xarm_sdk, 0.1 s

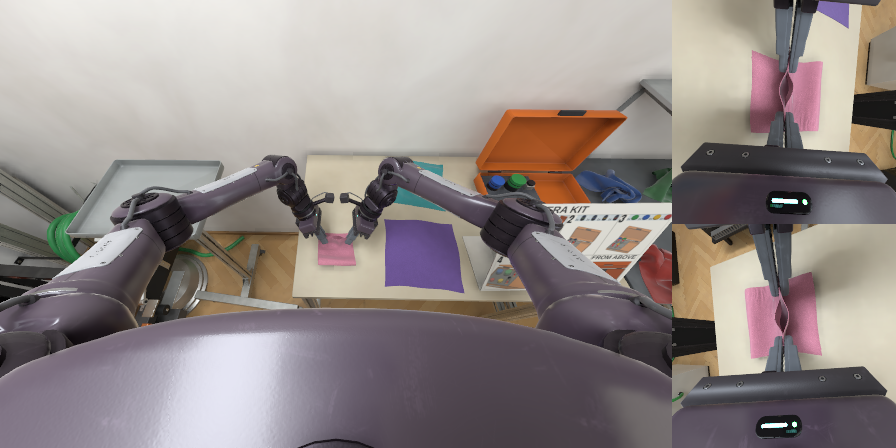R 451 -43 41, -29 41 -87, 95 -1 -32, 2. L 452 40 42, -29 -40 -87, -95 2 31, 2. Base. Head 0 60. Camera 124 0 726, 49 0 -87, 0 -100 0
right.set_servo_cartesian([450.8, -43.2, 41.2, -159.9, -22.8, 81.5])
right.set_gripper_position(17)
left.set_servo_cartesian([452.2, 39.7, 42.1, 160.4, -22.6, -83.4])
left.set_gripper_position(18)
base.move(0.0, 0.0, 0.0)
head.move(0.1, 60.2)

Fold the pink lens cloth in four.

right.set_servo_cartesian([463.8, -44.0, 26.0, -158.3, -22.1, 80.4])
right.set_gripper_position(3)
left.set_servo_cartesian([465.2, 39.6, 26.9, 158.7, -22.4, -82.2])
left.set_gripper_position(0)
base.move(0.0, -0.1, 0.0)
